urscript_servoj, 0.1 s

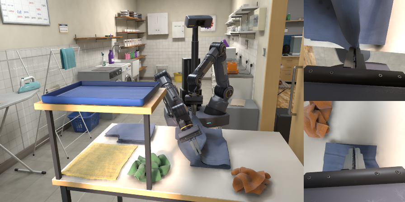R joints 5 58 7 56 -5 33 6, 755 -163 864, 54 32 -78, -7 -91 -42, 4. L joints -64 39 -19 100 -2 57 33, 328 -87 914, 0 0 -100, -28 -96 0, 3. Torso joints 442. Base. Camera 1790 -434 1415, -96 5 -27, 6 100 -3
servoj([0.0804, 1.0112, 0.1249, 0.9782, -0.0950, 0.5819, 0.1131]) # right
rq_move(246) # right
servoj([-1.1202, 0.6813, -0.3298, 1.7468, -0.0352, 1.0032, 0.5706]) # left
rq_move(247) # left
set_torso([0.442])
set_base([0.000, 0.000, 0.0000])

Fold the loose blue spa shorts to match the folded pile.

servoj([0.1603, 1.0209, 0.2132, 0.9954, -0.0538, 0.5600, 0.0278]) # right
rq_move(252) # right
servoj([-1.1362, 0.7439, -0.3101, 1.7229, -0.0169, 0.9693, 0.6015]) # left
rq_move(255) # left
set_base([0.000, 0.000, -0.0001])
